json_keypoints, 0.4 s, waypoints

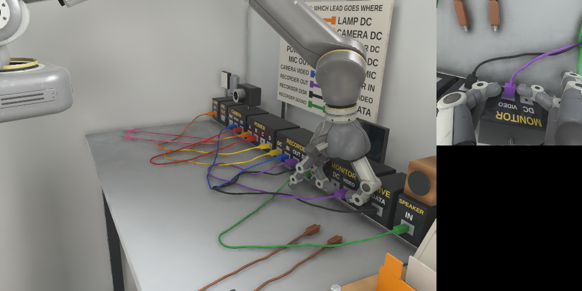R 561 -450 892, 12 -4 -99, 10 99 -3, 28, tips 0 -27 158, 30 108 170, 0 24 160, -30 97 175. Base. Camera -112 -824 1267, 62 71 -34, 75 -66 0
{"arm": {"points": [546.6, -444.7, 1011.3, 558.5, -473.8, 893.0, 563.5, -425.6, 891.6], "thumb": [0.0, -27.4, 157.8], "index": [30.3, 108.2, 169.5], "middle": [0.0, 24.4, 160.3], "ring": [-30.3, 97.5, 174.9]}, "base": [0.0, 0.0, 0.000]}

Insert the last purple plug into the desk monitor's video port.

{"arm": {"points": [541.9, -448.9, 1013.6, 553.0, -470.3, 893.4, 559.8, -420.8, 895.7], "thumb": [0.0, -28.1, 158.1], "index": [30.3, 123.8, 157.6], "ring": [-30.3, 137.0, 143.8]}, "base": [-0.1, 0.0, -0.001]}
